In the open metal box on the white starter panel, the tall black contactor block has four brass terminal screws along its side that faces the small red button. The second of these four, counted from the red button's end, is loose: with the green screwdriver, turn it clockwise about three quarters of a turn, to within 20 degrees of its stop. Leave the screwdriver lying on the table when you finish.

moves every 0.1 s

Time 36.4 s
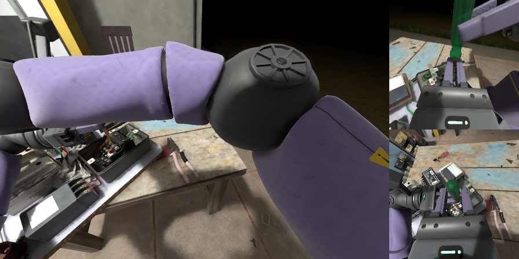C543 R440540313463550578591502542031e514515273 L442554313594500535535499406005e417567245

hold
hold
R502499499500498500500
R501499499500494500500
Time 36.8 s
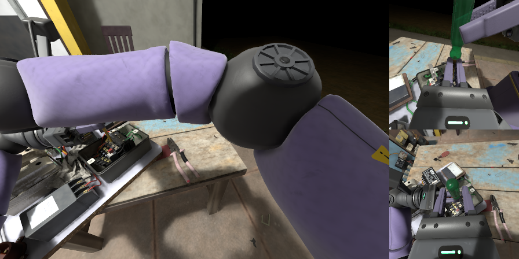C543 R440540313461550577590502544031e514515273 L442554313594500535535499406005e417567245

R501499499500490501500
R501499499501487501500
R501499499501484500500
R500500498500482500500e517503508
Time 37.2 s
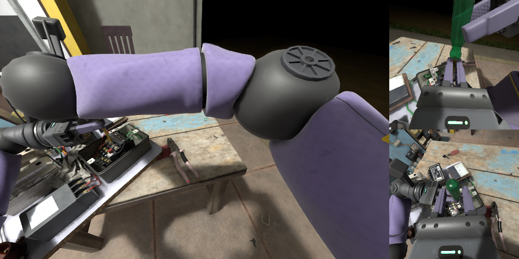C543 R440540313445550568578502562031e521516276 L442554313594500535535499406005e417567245

R500500498500481500500
R501499499500482500500
R501499499500482500500
R501499499500482500500
